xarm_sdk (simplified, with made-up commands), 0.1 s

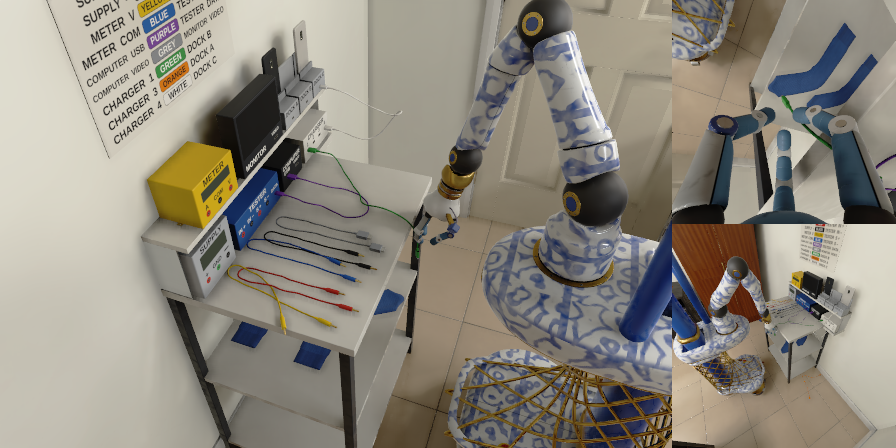R 391 -89 782, 26 11 -96, 97 -1 26, 24, tips 0 -20 147, 18 10 146, -17 10 147. Base. Camera 180 912 1749, 31 -67 -67, -92 -38 -4
arm.set_servo_cartesian([390.7, -89.2, 782.4, 164.8, -6.5, 91.0])
arm.set_gripper_position(146)
arm.move_thumb(0.0, -20.1, 146.8)
arm.move_index(17.7, 10.1, 146.4)
arm.move_middle(-17.3, 10.2, 146.9)
base.move(0.0, 0.0, 0.0)

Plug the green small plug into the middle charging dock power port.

arm.set_servo_cartesian([390.7, -89.5, 781.5, 164.4, -6.7, 91.0])
arm.move_thumb(0.0, -20.6, 147.2)
arm.move_index(17.3, 10.5, 146.4)
arm.move_middle(-17.3, 10.3, 146.7)
